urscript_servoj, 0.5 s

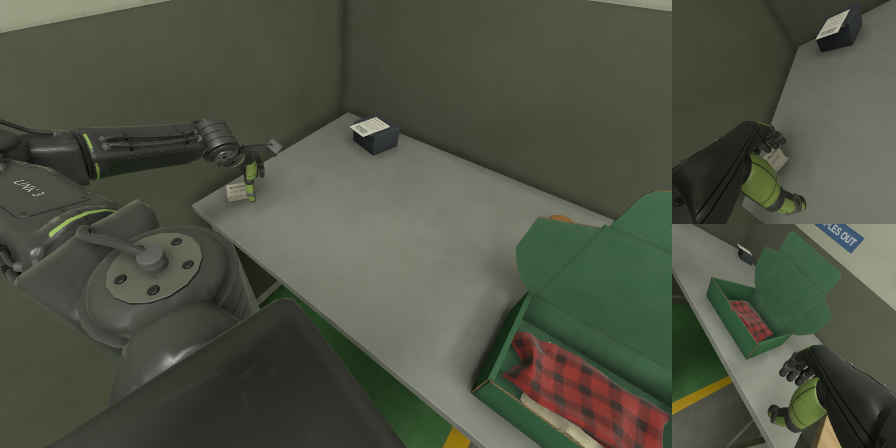R joints 82 109 -93 114 125 -45 -54, 335 -420 170, 13 12 -99, 75 64 17, 44, tips 15 17 124, 21 77 125, 4 77 125, -13 77 121, -28 79 110. L joints 86 116 -106 106 52 -47 60, 263 651 99, 0 1 -100, -62 -78 -1, 80, tips 15 1 125, 21 -94 125, 4 -94 125, -12 -94 122, -27 -96 107. Torso joints 428. Base. Head 52 48. Camera 67 63 596, 41 53 -74, 79 -61 0
servoj([1.4275, 1.9078, -1.6161, 1.9918, 2.1877, -0.7865, -0.9399]) # right
rq_move(137) # right
set_thumb([0.015, 0.017, 0.124]) # right
set_index([0.021, 0.077, 0.125]) # right
set_middle([0.004, 0.077, 0.125]) # right
set_ring([-0.013, 0.077, 0.121]) # right
set_little([-0.028, 0.079, 0.110]) # right
servoj([1.5051, 2.0285, -1.8446, 1.8567, 0.9127, -0.8220, 1.0506]) # left
rq_move(43) # left
set_thumb([0.015, 0.001, 0.125]) # left
set_index([0.021, -0.094, 0.125]) # left
set_middle([0.004, -0.094, 0.125]) # left
set_ring([-0.012, -0.094, 0.122]) # left
set_little([-0.027, -0.096, 0.107]) # left
set_torso([0.428])
set_base([0.000, 0.000, 0.0000])
set_head([0.9129, 0.8352])

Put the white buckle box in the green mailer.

servoj([1.4284, 1.9092, -1.6091, 1.9926, 2.1867, -0.7926, -0.9346]) # right
servoj([1.5154, 1.9560, -1.8658, 1.5561, 0.9678, -0.8284, 1.1362]) # left
set_index([0.021, -0.095, 0.125]) # left
set_ring([-0.012, -0.095, 0.122]) # left
set_little([-0.027, -0.095, 0.107]) # left
set_torso([0.426])
set_base([0.000, 0.000, -0.0001])
set_head([0.9119, 0.8353])
